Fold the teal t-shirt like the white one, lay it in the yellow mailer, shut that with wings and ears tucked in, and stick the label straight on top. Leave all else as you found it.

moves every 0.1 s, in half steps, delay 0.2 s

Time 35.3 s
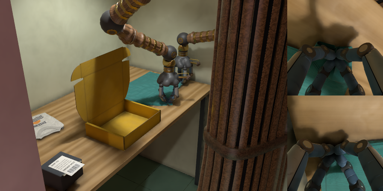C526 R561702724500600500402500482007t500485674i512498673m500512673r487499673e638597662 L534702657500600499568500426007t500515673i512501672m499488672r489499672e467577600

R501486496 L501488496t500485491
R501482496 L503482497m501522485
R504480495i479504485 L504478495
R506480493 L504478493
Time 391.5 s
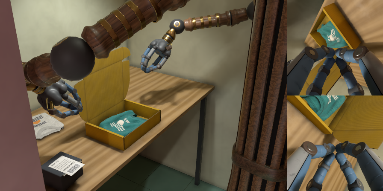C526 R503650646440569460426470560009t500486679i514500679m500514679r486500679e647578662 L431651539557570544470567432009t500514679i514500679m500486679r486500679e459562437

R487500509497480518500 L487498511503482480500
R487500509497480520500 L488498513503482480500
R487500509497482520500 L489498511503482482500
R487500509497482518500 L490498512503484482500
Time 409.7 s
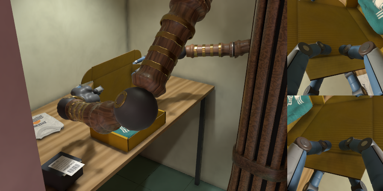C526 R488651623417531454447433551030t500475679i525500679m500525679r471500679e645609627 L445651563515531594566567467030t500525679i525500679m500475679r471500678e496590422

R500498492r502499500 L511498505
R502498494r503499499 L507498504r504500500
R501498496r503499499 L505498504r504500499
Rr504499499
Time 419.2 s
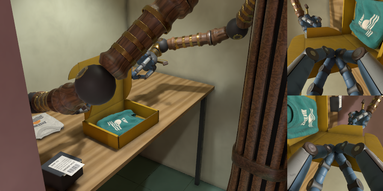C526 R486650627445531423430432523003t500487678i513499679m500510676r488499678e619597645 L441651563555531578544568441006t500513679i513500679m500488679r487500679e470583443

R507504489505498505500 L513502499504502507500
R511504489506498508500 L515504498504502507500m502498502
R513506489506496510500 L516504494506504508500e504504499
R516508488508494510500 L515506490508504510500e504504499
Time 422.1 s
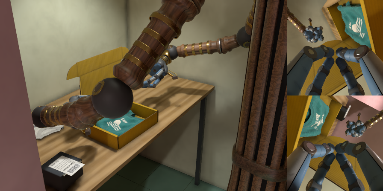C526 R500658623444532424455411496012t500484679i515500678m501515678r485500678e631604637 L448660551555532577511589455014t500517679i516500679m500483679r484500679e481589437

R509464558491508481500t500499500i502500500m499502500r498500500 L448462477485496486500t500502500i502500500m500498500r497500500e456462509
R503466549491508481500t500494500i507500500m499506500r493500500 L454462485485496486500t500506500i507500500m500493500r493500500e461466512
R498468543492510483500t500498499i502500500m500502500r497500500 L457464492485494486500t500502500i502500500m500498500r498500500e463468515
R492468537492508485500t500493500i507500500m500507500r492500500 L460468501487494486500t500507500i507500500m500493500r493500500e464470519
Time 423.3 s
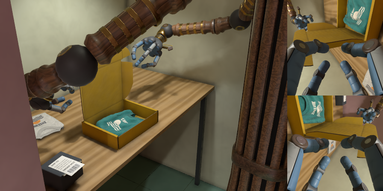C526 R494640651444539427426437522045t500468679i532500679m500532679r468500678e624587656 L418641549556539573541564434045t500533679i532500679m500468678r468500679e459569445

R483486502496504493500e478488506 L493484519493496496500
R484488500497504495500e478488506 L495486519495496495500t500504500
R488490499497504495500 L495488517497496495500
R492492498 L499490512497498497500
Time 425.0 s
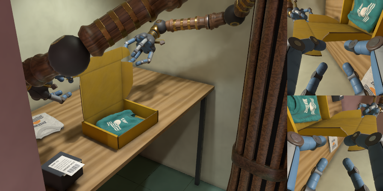C526 R484636648445541428421446530060t500460679i540500679m500540679r461500679e617583659 L417636560556541572549554431060t500540679i540500679m500460679r461500679e454565450

R484500475494504492500 L520502526494494492500
R485502479494506492500 L518500524494494492500
R488502484494506492500 L516500519494496492500
R492500485496504493500 L515500514496496493500e492496514
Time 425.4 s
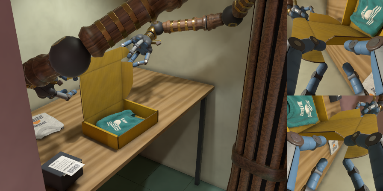C526 R479636643444541428420452535060t500460679i540500679m500540679r461500679e614584658 L420636566555541572555548431060t500540679i540500679m500460679r461500679e454566451

R494500490495502495500 L511500511497496495500e492496512
R498500491497502497500 L508498508497498497500e495500511
R505500491499502498500 L512498503497498497500e498502508
R510500488499502498500 L517500498497498497500
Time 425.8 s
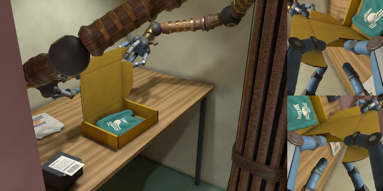C526 R477637640445541427418457538060t500460679i540500679m500540679r461500679e613584657 L422637569555541572558543431060t500540679i540500679m500460679r461500679e453565452

R512502485497502497500 L522502496497498497500
R512504480495504495500e504502501 L524502494497498495500
R510504480493504494500 L524504496496496493500
R509504482495504495500 L523504500496496493500
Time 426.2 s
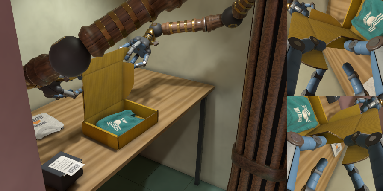C526 R479638637444541428418460541059t500461679i540499679m500540679r461500679e615584657 L426638568556541572560540431060t500540679i540500679m500460679r461500679e454566449

R507502481499502498500 L522500504499500498500
R503498480503498505500t500499500 L521498506503502505500
R501494480509492513500 L521494506509506513500
R500492479514490518500 L521492506514510518500e504506499
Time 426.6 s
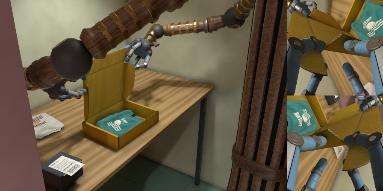C526 R479638634444541428418462542059t500461679i540499679m500540679r461500679e617585657 L429638568556541572562537431060t500540679i540500679m500460679r461500679e455566448

R500490479515488521500 L522490510517512521500e504506501
R500490479516488523500t500499501 L522490510516512523500
R499492481516488523500 L520490510517512521500
R500492484515490521500 L518492509516510519500
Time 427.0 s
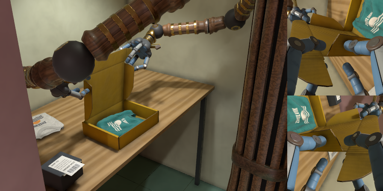C526 R479637630445541427421448531060t500460678i540500679m500540679r461500679e618587655 L433637570556541572550552431060t500540679i540500679m500460679r460500679e457567446

R498492485512492518500e494502498 L516492509514508516500
R497496487509494513500 L514494508511506513500
R498498491506496508500 L512496508506504508500
R500498494503498505500 L509498505503502503500
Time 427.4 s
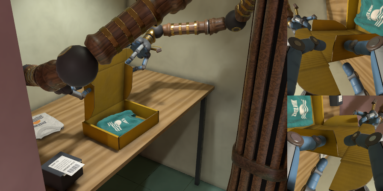C526 R478635626444541428427434519060t500460679i540500679m500540679r461500679e618588654 L436636571555541572537566434060t500540679i540500679m500460679r460500679e459570444

R501498496
Lt500501500
L504498501500500500500
hold
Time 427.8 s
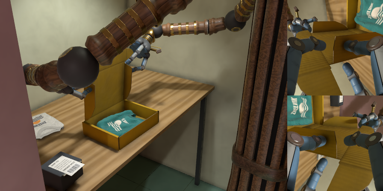C526 R478635626445541428429432516060t500460679i540500679m500540679r461500679e618588654 L437635572556541572534568435059t500539679i540500679m500460679r460500679e460571444

R502498499499500502500
R505500495501500502500 L508500500502500501500
R508500492501500502500 L511500497503500503500
R513500489502498507500 L517502492505502505500
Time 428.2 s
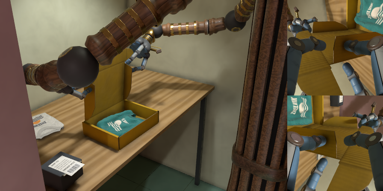C526 R478635625445541428429431515060t500460679i540500679m500540679r461500679e618589654 L437635572556541572533568435060t500540678i540500679m500460679r460500679e460571444

R518502486506496510500 L520502489506504508500e506504493
R521504483508494510500 L524504488508506508500e511506491
R524506482508494510500t500500499 L527506485508506510500e516510488
R527510478507494512500 L530508483509506511500e519514484
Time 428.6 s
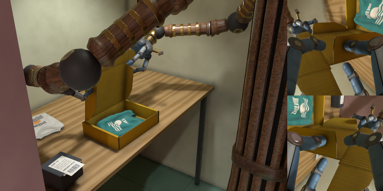C526 R481636623444541428433426509060t500460679i540500679m500540679r461500679e622591652 L440636569556541572527573438060t500540678i540500679m500460679r461500679e462572441

R529510479509494513500 L530508483511506513500
R529512479511492513500 L530510481511508513500t500500501
R529512477510492515500t500500501 L532512482511508513500
R529516477510492515500 L532516482512508516500
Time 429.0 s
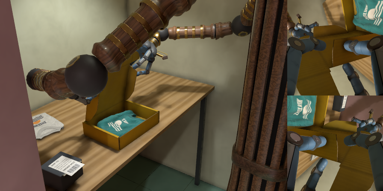C526 R485638619444541428439421502060t500460678i540500679m500540679r461500679e626594650 L445638566555541573518579442061t500540679i540500679m500460679r461500679e466574437

R531516477510490515500t500501500i496500499m500496499r504500499e519512484 L532516482512508516500
R529518477510490515500t500505498i491500497m500491497r509500497e519512484 L532518482510510515500m501501500
R529520479510492515500t500506498i489500497m500489497r510500497e520514481 L530518481510510515500
R526520480510492515500t500504499i495501499m500493498r505500499 L528520481510508515500
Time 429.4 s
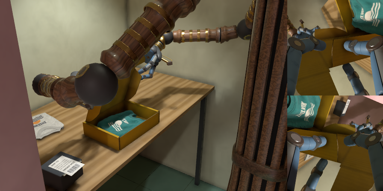C526 R492642614444541428450414490058t500461678i537500678m500538678r464500678e633598645 L452642561555541573503586449061t500540679i540500679m500460679r460500679e474579432

R526520480510490515500m501497499r501500500 L528520483513508514500
R526522480511492513500t500500501i503500501m501500500r498500501 L527522485511508513500m501502500e520516495
R524522482511492513500i504500501r497500501 L525522486511508513500e516512496
R521522483509492513500t500499500m501501500 L522520487509508513500
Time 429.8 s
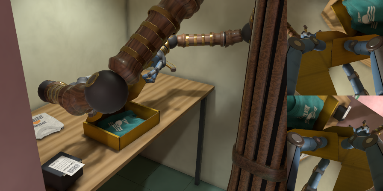C526 R497646610444541428459411481051t500463678i531500677m499534677r468500677e637601641 L456646557555541573492589456061t500540679i540500679m500459679r460500679e479582430

R519522484507492512500i503500501m501501501r497500501 L522520489509508511500t500500499
R514516487508494510500t500498500m501502501 L517516490508506510500
R511512491506496508500i502500501 L514512494504504507500
hold
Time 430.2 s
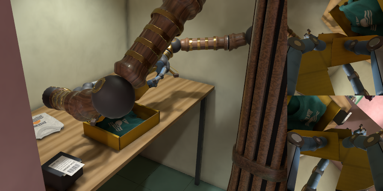C526 R501651607444541428470409472054t500462678i535500678m500536678r465500678e641604636 L461651554555541573481591463061t500540679i540500679m500460679r460500679e484585428

R503502497t500499501i503500501m500502501r497500501 Lt500499500
L504500501502500501500
Ri501500500m500501500r499500500 Lt500498500m500501499
L504498501500500500500
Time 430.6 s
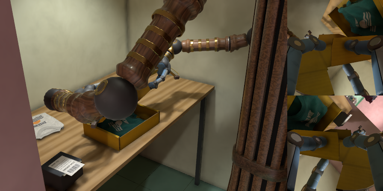C526 R502652606444541428471409470055t500462678i537500678m500537679r463500678e642604635 L461652554555541573479591464061t500541679i540500679m500460679r460500679e485585427

Rt500498501i502500500m500502500r498500500
R502500501
R505504497501498502500 L506502500501502502500t500498500
R507508496503498505500 L509508496505502505500
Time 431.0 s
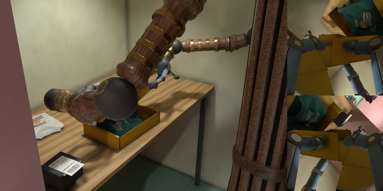C526 R502652606444541428471409470058t500461679i539500679m500539679r461500678e642604635 L461652554555541573479591464061t500540679i540500679m500460679r460500679e485586427

R512514493504496507500t500498500 L514514494507504506500m500502500
R515520490508494510500 L517520490508506508500
R516524488509494513500 L520524489509508513500
R516526486508492515500t500499501 L520526489511508513500
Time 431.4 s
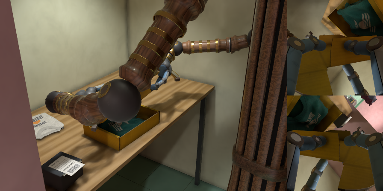C526 R503654605444541428476409467060t500460679i539500679m500539679r460500679e643605634 L463655552555541573474591468060t500539679i540500679m500460679r460500679e487587427

R518530488510492515500t500500501e506508487 L520528489511508513500e515514504
R518532488510492515500 L517532490510508515500m501502499e513514506
R517532490510492515500 L517532490512508516500e515516506
R516534488511492513500 L517532490512508516500e516518509
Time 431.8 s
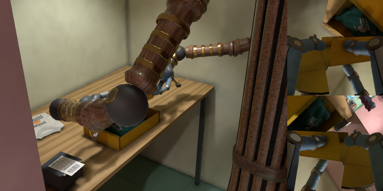C526 R507661602444541428490410457060t500459679i539500679m500539679r460500679e646608629 L467662549555541573462590478060t500539679i540500679m499460679r460500679e492591427

R515532490511492513500t500501500 L515532492511508513500t500500499
R515532492509492513500 L513530491509508513500
R512528493509492513500 L510528492509508513500m502502499
R510524494508494510500 L510524494508508510500m502502500
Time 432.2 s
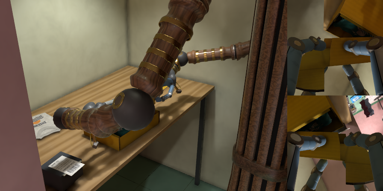C526 R510667600444541428500413451060t500459679i539500679m500539679r460500679e647609626 L469668548555541573453587487059t500539679i540500679m499460679r461500679e495594428

R507520496506494508500t500501499 L509520496506506508500
R505516495504496507500 L507516498504504507500
L506508500503502505500
R502502499t500502499 Lt500500501
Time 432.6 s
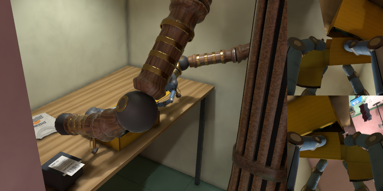C526 R511673599444541428509416446060t500459679i539500679m500539679r460500679e646611624 L470673546555541573446584494060t500539678i540500679m500460679r460500679e498596430

R502500499500498500500
Lm502501499
Rt500502500
hold
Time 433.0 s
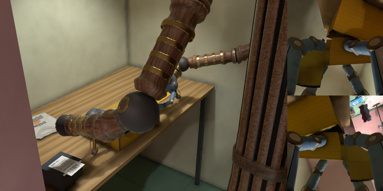C526 R512674599444541428510417446060t500460679i540500679m500539679r460500679e646611623 L470674546555541573445583495059t500539679i540500679m500461679r460500679e498597430

Rt500502500 L502498501500502500500
R502498501502496499500 L500498500500506500500
R501498504503490497500 L496498499498510501500
R500498508504484495500 L492498498495516505500t500501500
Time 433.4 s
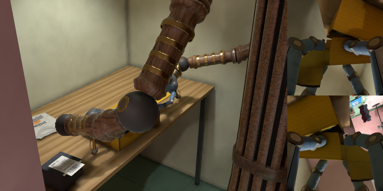C526 R512674599445542427510417445059t500460679i540500679m500539679r460500679e645611624 L470674546556541572444583496060t500539679i540500679m500460679r460500679e497596431

R497498510506480493500 L488498499492522506500
R497498512508480494500 L487496501490522506500e437472526
R497498512510484492500 L485496502488518507500
R492498514513488491500 L484498506487514511500
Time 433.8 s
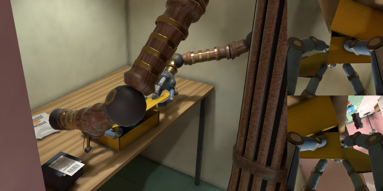C526 R511674601458547423514419443059t500461679i540500679m500540679r460500679e637607632 L468674545564547561441581499061t500540679i540500679m501460679r460500679e486592435

R486500519515490490500t500499500 L480500511486510513500
R482502520518492488500e452466547 L477502515484508514500m500502500
R482504520520494487500 L479504515483506516500
R486508515522494489500 L485508510485506519500t500499500
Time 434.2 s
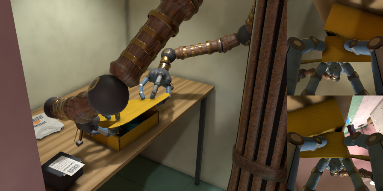C526 R508674605468559425512425436060t500461679i540500679m500540679r460500679e629601641 L463674547565559549435576496061t500540679i540500679m501460679r460500679e476587439

R492512508522494494500 L492512506486506521500
R498516506523494498500 L497516503492506523500e479480502
R501518502522496502500r500499500 L499518502496504524500m500501500
R504520501521498506500 L502520499498502522500m499501500r500502501
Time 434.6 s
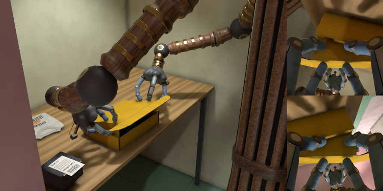C526 R506678608476572435512435425060t500460679i540500679m500540679r460501679e623596647 L460678549557572540424565493059t500539679i540500679m501461679r460499679e471582441

R505520497521498508500 L507520498502502521500m499500500
R507522496518498509500 L509522496505502520500
R507522496515500512500 L507522498508500517500m500499500r500503500
R507520498511500511500 L507520498506500514500
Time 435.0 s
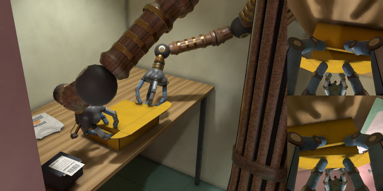C526 R506683608473580446516448416060t500460679i540500679m500540679r460500679e625596647 L460683548546579540415552495058t500539679i540500679m500461679r460499679e473582437

R505516497508500510500e512504495 L504516499507500512500
R504516499508500510500 L502516499506500510500
R504514499506500508500 L502516499506500508500
R502510499505500505500 L502512499505500505500
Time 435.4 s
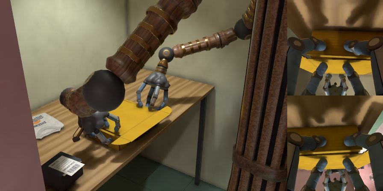C526 R507687608466581452520456413060t500460679i540500679m500540679r460500679e630597646 L460687548539581545410544498059t500539679i540500679m500461679r460500679e477584434

R502508499503500503500 L504510499501500504500r500504500
R502508499 Lr501504500
hold
Rm502499500r502499500
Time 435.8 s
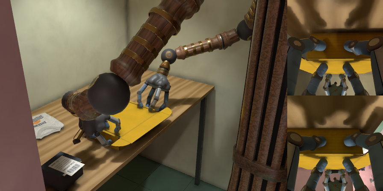C526 R507688608463580453522458412060t500460679i540500679m499541679r459501679e631598645 L460688548536580547409542499060t500539679i540500679m498460678r459499679e479585433

Rr502498500 Lm503500501r502504500
Rm502498500 L504506501498498501500
R502498499501502498500 L504500501498496501500r503505500
R502490499501506496500m502498500r502497500 L504492501496494499500m503500501
R502482499499508496500m502498500 L504482499496494499500m503500501
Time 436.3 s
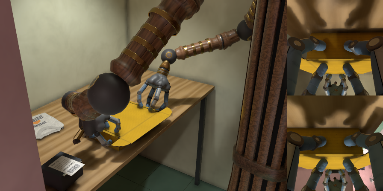C526 R507688608463580453522458412061t500460679i540500679m499541679r459501679e632598645 L460688548536580547409542499060t500539679i540500679m499460678r459499679e480585432

R504474499497508495500t500497500i503500500m500502500r498500500 L505474497495492496500t500503500i503500500m500498500r499503499
R506474500497510495500m499503500r497501500 L503474497495488496500r497498500
R506478500496514493500t500497500i503500500m499504500r496501500 L502478499493486496500r496497500
R504480499494518490500t500497500i503500500m499504500r496501500 L505480497491482493500t500503500i503500500m499496500r495497500
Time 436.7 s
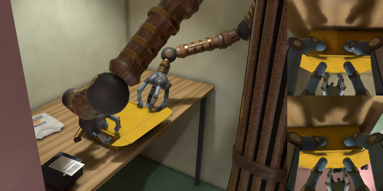C526 R507684608463581454515456411061t500459679i541500679m501540679r460499679e633597645 L460684548535581547410544492062t500541679i541500679m501459679r461504679e480583430

R504482501495522486500t500497500i503500500m500504500r496500500 L504480499490478491500t500503500r496498500e491488493
R504482499495526486500t500496500i505500500m500505500r495500500 L502482499488476490500t500505500i505500500m499495500r495499500
R504482499494526484500i503500500m500503500r497500500 L502480499486474490500t500503500i503500500m500497500r497499500
R504482499492528483500t500496500i505500500m500505500r495500500 L503480497484472489500t500505500i505500500m500495500r495500500
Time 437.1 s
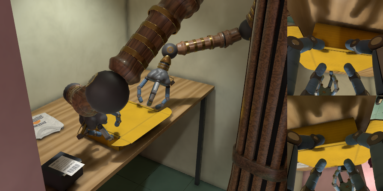C526 R507680608463582456500453412069t500456679i544500679m500544679r456500679e635598645 L460681547533582547414547478068t500544679i544500679m500456679r456501679e479581428

R504482499494528484500i503500500m500503500r497500500 L505482497484470489500t500502500m500497500r497500500
R504482499495528482500t500495500i505500500m500505500r495500500 L504484499484472489500t500505500i505500500m500495500r495500500
R504484499495528482500t500497500i503500500m500503500r497500500 L504484499486472490500t500502500i503500500m500497500r497500500
R502486499494526484500t500495500i505500500m500505500r495500500 L504484501486474490500t500505500i505500500m500494500r494500500
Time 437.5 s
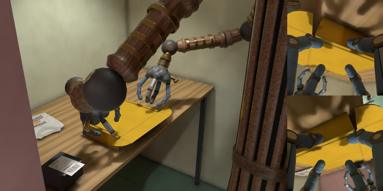C526 R508676608465585460473450417079t500451679i549500679m500549679r451500679e635599643 L460676547529585543427549453078t500549679i549500679m500451679r451500679e478579426

R504488499495524486500i504500500 L504488499486476492500r496500500
R504490499495520488500 L504490499489480493500
R504492499496516491500 L502490499491484493500
R502494499498510493500 L502492501493488496500
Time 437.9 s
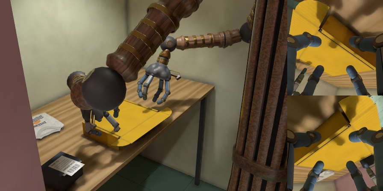C526 R508674608468587463454452426088t500446679i553500679m500553679r447500679e635601642 L461674546528587540440548436088t500553679i553500679m500446679r446500679e478578426

R502496501499506496500 L502494501497494497500
L502498501498498499500
hold
R504498499500500500500 L504498499500500500500
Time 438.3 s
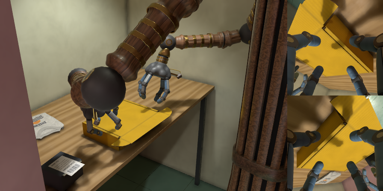C526 R508673608470588464444453432089t500445679i555500679m500554679r446500679e634601641 L460673546527588538448547429090t500554679i554500679m500445679r445500679e477578427

hold
hold
R504500499501504498500 L504498499498496499500
R507500498499508496500 L505498497496492499500
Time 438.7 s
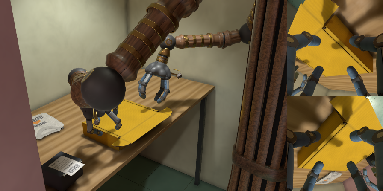C526 R509673608470588464444453432089t500445679i555500679m500554679r446500679e634601641 L461673546527588538448547428090t500554679i554500679m500445679r445500679e478578427

R509498496500514494500 L510498494494486498500
R512498493498520493500 L512498493492480498500
R515498490498524491500 L513498489490476497500
R517498490499526487500 L516498488489474495500
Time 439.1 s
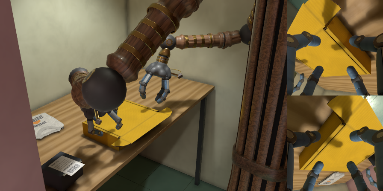C526 R510673608470589466437455437089t500445679i555500679m500554679r446500679e635603638 L461673545525589537455545423090t500554679i554500679m500445679r445500679e479579425

R519498491499530487500 L516498488489472495500
R517498490497530487500 L515498490489470495500
R517500490497528487500 L515498490489470495500
R517500490499528487500 L514498487487472494500
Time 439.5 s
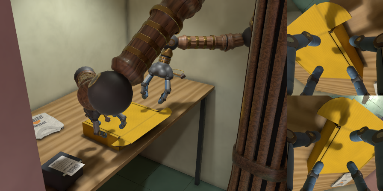C526 R512672606471591471423460450089t500445679i555500679m500554679r446500679e637605635 L464673543522591535471540413090t500554679i554500679m500445679r445500679e482580424

R517500492499528487500 L516500488487474496500e494492498
R517502492499528487500 L515502490488474497500e482480499
R518506488497528487500 L515504490489472495500e492492500
R517506490497528487500 L514506487487470494500e506508502
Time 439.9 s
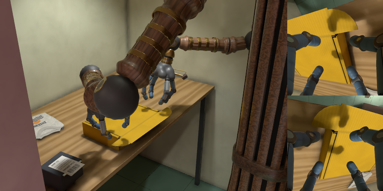C526 R516673604475594476409468472089t500445679i555500679m500554679r446500679e638609628 L467673540517594530495531405090t500554679i554500679m500445679r445500679e484580422

R517506492499528487500 L516506488487472494500e497502503
R517506492499526487500 L513506489489474495500e482488503
R512506493498518491500 L510504492492482498500e487490503
R509504496499512496500 L507502496496488499500e497500503
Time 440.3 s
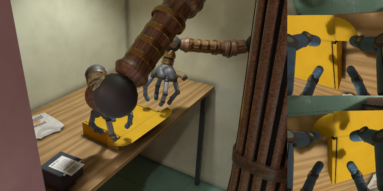C526 R519674602479596480403477493089t500445679i555500679m500554679r446500679e638612622 L469675537515596525517522404090t500554679i554500679m500445679r445500679e483580422

R507502498 L507500498498494499500
hold
hold
hold
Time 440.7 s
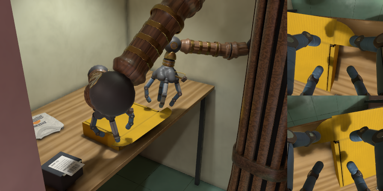C526 R521675601480596481402480500089t500445679i555500679m500555679r446500679e639613621 L470675536514596523525519405090t500554679i554500679m500445679r445500679e483579422

L502500501e486492505
Le465472507
Le450456509
Le445450512
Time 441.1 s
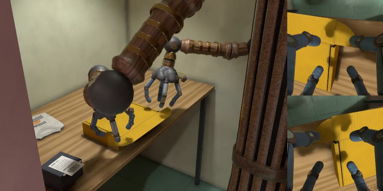C526 R521675601480596481402480500089t500445679i555500679m500555679r446500679e639613621 L470676536514596523525519405090t500554679i554500679m500445679r445500679e480577422

Le446450514
Le448450517
Le449450521
Le455454521
